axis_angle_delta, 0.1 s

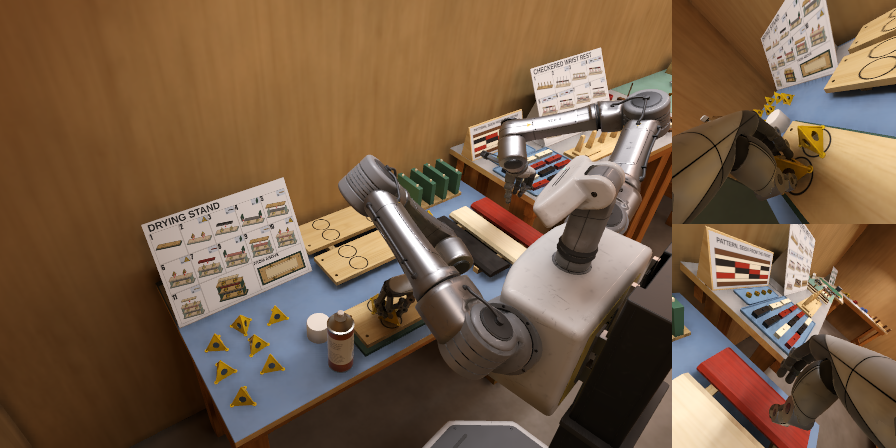R 421 -536 153, 0 0 -100, -2 -100 0, 40, tips 14 23 134, 26 79 135, 7 79 135, -11 44 71. L 418 44 60, 4 21 -98, -65 -74 -18, 21, tips 15 -32 134, 26 -68 135, 6 -70 135, -10 -45 65. Base. Camera -141 785 1085, 57 -54 -62, -70 -72 -1

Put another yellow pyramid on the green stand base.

right position: 0.0 0.0 0.0; thumb: 0.0 -0.1 0.0; middle: 0.0 -0.1 0.0; ring: 0.0 0.0 0.0
left position: 0.0 0.0 -1.0; rotation: -1.00 0.10 0.00 0.4; gripper: 0.7; thumb: -0.1 -0.5 -0.1; index: -0.1 0.2 0.0; middle: 0.0 0.2 -0.1; ring: 0.0 0.0 0.0
base: 0.0 0.0 0.0
